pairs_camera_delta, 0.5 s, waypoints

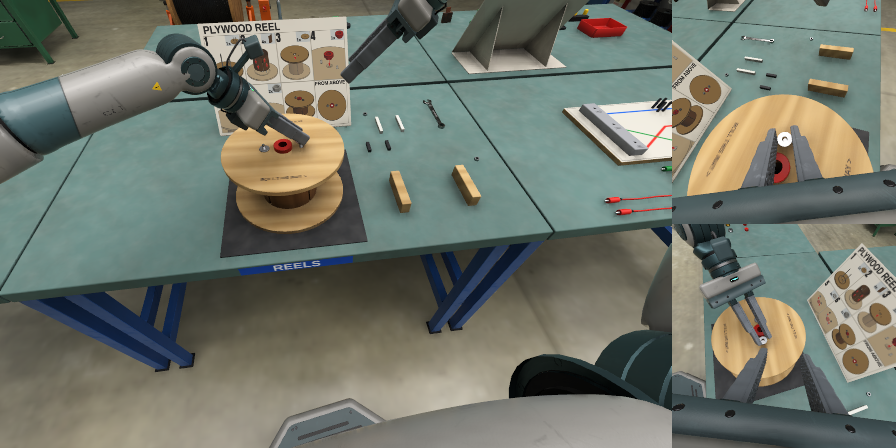R 33 -302 579, -63 32 70, 27 -76 59, 52. L -82 -198 667, 56 17 81, 54 67 -52, 22. Base. Camera 1448, 0 -61 -79

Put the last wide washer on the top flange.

R: position x=+0 y=+0 z=+0 rotation rx=+0.1 ry=+0.0 rz=+0.0 | L: position x=+0 y=+7 z=+8 rotation rx=+0.0 ry=+0.1 rz=+0.1 grip=-22 | base forward=+0 left=+0 turn_left=+0.0
